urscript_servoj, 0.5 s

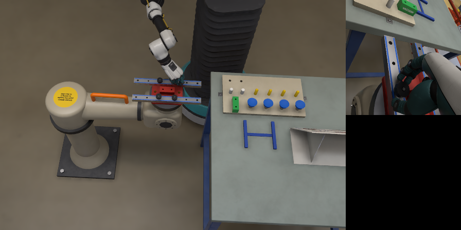R joints -5 48 108 68 -67 -36, 399 -355 910, 0 -1 -100, 69 72 -1, 33, tips 15 23 124, 24 71 126, 6 71 125, -10 40 65, -22 39 59. Torso joints 441. Base. Camera 1456 -541 2524, -47 8 -88, 13 99 2
servoj([-0.0822, 0.8358, 1.8868, 1.1850, -1.1634, -0.6227])
rq_move(167)
set_thumb([0.015, 0.023, 0.124])
set_index([0.024, 0.071, 0.126])
set_middle([0.006, 0.071, 0.125])
set_ring([-0.010, 0.040, 0.065])
set_little([-0.022, 0.039, 0.059])
set_torso([0.441])
set_base([0.000, 0.000, 0.0000])

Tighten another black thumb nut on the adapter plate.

servoj([0.3162, 0.6318, 1.5161, 1.2895, -1.8752, -1.5232])
rq_move(192)
set_thumb([0.015, 0.028, 0.124])
set_index([0.024, 0.065, 0.126])
set_middle([0.006, 0.066, 0.125])
set_ring([-0.010, 0.040, 0.066])
set_little([-0.021, 0.039, 0.059])
set_base([0.000, 0.000, 0.0003])
